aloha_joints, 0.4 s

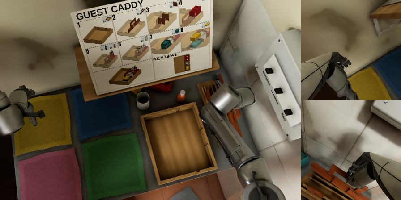R joints 12 99 -37 94 57 -69 114, 473 -802 1042, 10 -1 -99, -5 -100 0, 1, tips 17 42 134, 24 60 135, 7 59 135, -11 59 131. L joints 112 28 -108 81 -99 54 -96, 673 -52 1100, 0 0 -100, -100 0 0, 104, tips 9 10 133, 25 -112 135, 6 -113 135, -11 -113 131. Torso joints 808. Base. Camera 229 -355 2083, 32 -12 -94, -32 -95 1
[1.962, 0.495, -1.890, 1.422, -1.733, 0.943, -1.673, 1.00, 0.009, 0.010, 0.133, 0.025, -0.112, 0.135, 0.006, -0.113, 0.135, -0.011, -0.113, 0.131, 0.217, 1.723, -0.641, 1.636, 0.999, -1.197, 1.984, 0.01, 0.017, 0.042, 0.134, 0.024, 0.060, 0.135, 0.007, 0.059, 0.135, -0.011, 0.059, 0.131, 0.808, 0.000, 0.000, 0.000]

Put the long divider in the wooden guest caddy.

[1.963, 0.496, -1.890, 1.424, -1.734, 0.942, -1.672, 1.00, 0.009, 0.010, 0.133, 0.025, -0.112, 0.135, 0.006, -0.113, 0.135, -0.011, -0.113, 0.131, 0.210, 1.736, -0.638, 1.649, 1.007, -1.191, 1.983, 0.00, 0.019, 0.070, 0.121, 0.022, 0.043, 0.128, 0.006, 0.051, 0.131, -0.011, 0.056, 0.129, 0.809, 0.000, 0.000, 0.000]
